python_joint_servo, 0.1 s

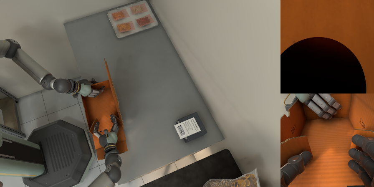R joints 24 45 -47 85 -49 28 108, 480 -90 806, 8 94 -34, 100 -8 1, 59, tips 0 -35 145, 23 47 148, 0 43 147, -23 43 147. L joints 17 35 -64 114 29 -67 -50, 523 109 793, 70 -3 -72, 5 100 0, 3, tips 0 20 144, 23 -1 144, 0 -1 145, -23 -1 144. Torso joints 747. Base. Camera 546 -430 1929, 14 35 -93, 92 -39 0
right.servo_j([0.423, 0.778, -0.818, 1.478, -0.861, 0.485, 1.878])
right.gripper.move(0.059)
right.move_thumb(0.000, -0.035, 0.145)
right.move_index(0.023, 0.047, 0.148)
right.move_middle(0.000, 0.043, 0.147)
right.move_ring(-0.023, 0.043, 0.147)
left.servo_j([0.289, 0.617, -1.125, 1.985, 0.500, -1.165, -0.873])
left.gripper.move(0.003)
left.move_thumb(0.000, 0.020, 0.144)
left.move_index(0.023, -0.001, 0.144)
left.move_middle(0.000, -0.001, 0.145)
left.move_ring(-0.023, -0.001, 0.144)
torso.move(0.747)
base.move(0.000, 0.000, 0.000)

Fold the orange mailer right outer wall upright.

right.servo_j([0.416, 0.784, -0.814, 1.491, -0.859, 0.481, 1.884])
right.gripper.move(0.072)
right.move_thumb(0.000, -0.045, 0.146)
right.move_index(0.023, 0.048, 0.147)
right.move_middle(0.000, 0.049, 0.147)
right.move_ring(-0.023, 0.049, 0.147)
left.servo_j([0.260, 0.621, -1.113, 1.967, 0.467, -1.128, -0.855])
left.gripper.move(0.000)
left.move_thumb(0.000, -0.010, 0.129)
left.move_index(0.023, 0.011, 0.138)
left.move_middle(0.000, 0.013, 0.138)
left.move_ring(-0.023, 0.012, 0.137)
torso.move(0.746)
